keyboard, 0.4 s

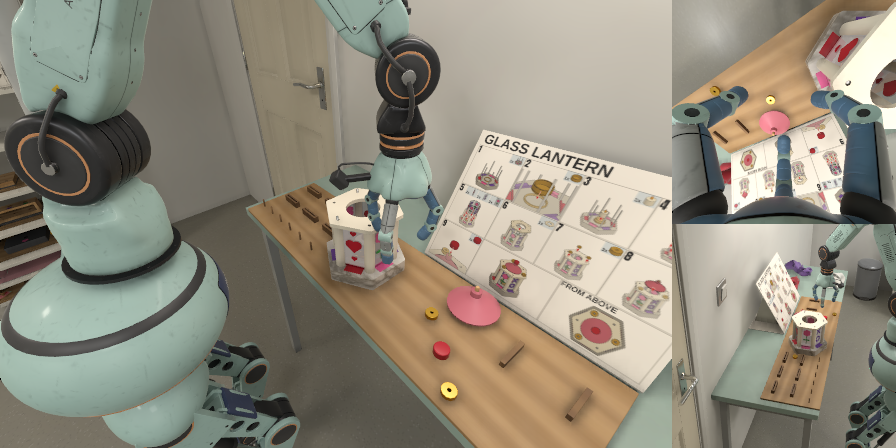R 77 326 416, 0 100 0, 40 0 92, 76, tips 0 -53 147, 37 21 147, -37 21 147. Base. Camera 513, -4 58 81, 100 7 0

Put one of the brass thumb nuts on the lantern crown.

> d18 f21 s54 x33 thumb 0 15 0 index -9 -5 0 middle 9 -5 0
